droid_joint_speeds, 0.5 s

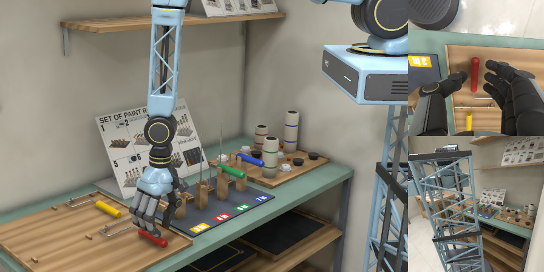R joints 0 68 2 108 4 2 -49, 626 22 78, 4 3 -100, 69 72 5, 36, tips 0 -31 175, 30 28 178, 0 29 178, -30 29 178. Torso joints 887. Base. Camera 508 1262 750, -1 -95 -32, -100 0 1

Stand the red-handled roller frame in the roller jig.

[0.00, 0.04, 0.00, -0.03, 0.00, -0.01, 0.00, 0.76, 0.000, 0.000, 0.000, 0.000, 0.000, 0.000, 0.000, 0.000, 0.000, 0.000, 0.000, 0.000, 0.000, 0.000, 0.000, 0.000]
